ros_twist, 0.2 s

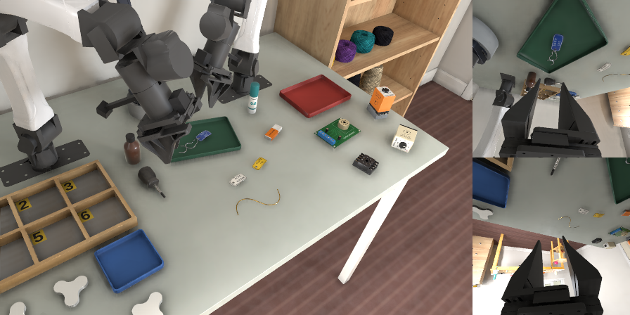R 346 -116 178, 38 31 -87, -66 75 -2, 39. L 183 80 119, 12 -53 -84, 97 23 0, 38. Camera 830 -365 710, -53 47 -71, 59 80 8

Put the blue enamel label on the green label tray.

right_twist: {linear: {x: 0.000, y: 0.000, z: 0.000}, angular: {x: 0.00, y: 0.00, z: 0.00}}
right_gripper: {position: 0.039}
left_twist: {linear: {x: -0.014, y: 0.021, z: 0.003}, angular: {x: 0.09, y: 0.06, z: 0.00}}
left_gripper: {position: 0.038}
